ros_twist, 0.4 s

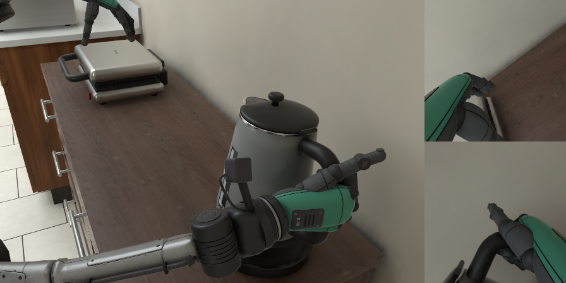R 748 -524 210, 79 60 13, 61 -80 2, 0, tips 64 96 80, 21 35 70, 6 36 67, -9 35 61, -27 36 59. L 573 122 235, 0 0 -100, -100 0 0, 96, tips 15 12 123, 21 -106 124, 4 -106 125, -13 -107 122, -28 -104 102. Camera 379 -839 499, 40 76 -51, 89 -45 2

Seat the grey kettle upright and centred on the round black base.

right_twist: {linear: {x: 0.000, y: -0.001, z: 0.002}, angular: {x: 0.03, y: 0.02, z: 0.00}}
right_gripper: {position: 0.000}
right_thumb: {thumb_x: 0.000, thumb_y: 0.000, thumb_z: 0.000}
right_index: {index_x: 0.000, index_y: 0.000, index_z: 0.000}
right_middle: {middle_x: 0.000, middle_y: 0.000, middle_z: 0.000}
right_ring: {ring_x: 0.000, ring_y: 0.000, ring_z: 0.000}
right_little: {little_x: 0.000, little_y: 0.000, little_z: 0.000}
left_twist: {linear: {x: 0.000, y: 0.000, z: 0.000}, angular: {x: 0.00, y: 0.00, z: 0.00}}
left_gripper: {position: 0.096}
left_thumb: {thumb_x: 0.000, thumb_y: 0.000, thumb_z: 0.000}
left_index: {index_x: 0.000, index_y: 0.000, index_z: 0.000}
left_middle: {middle_x: 0.000, middle_y: 0.000, middle_z: 0.000}
left_ring: {ring_x: 0.000, ring_y: 0.000, ring_z: 0.000}
left_little: {little_x: 0.000, little_y: 0.000, little_z: 0.000}
